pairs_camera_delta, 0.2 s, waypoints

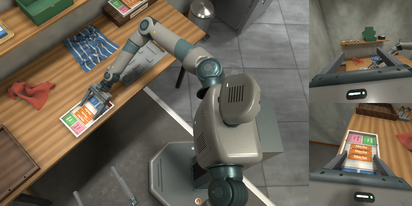R -387 46 1560, -58 75 31, -72 -66 23, 105. L -190 257 865, -55 -75 36, 83 -53 18, 128. Base. Camera 1496, 8 -40 -91

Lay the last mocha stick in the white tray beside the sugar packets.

R: position x=+1 y=-4 z=-10 | L: position x=+0 y=+0 z=+0 | base forward=+0 left=+0 turn_left=+0.0
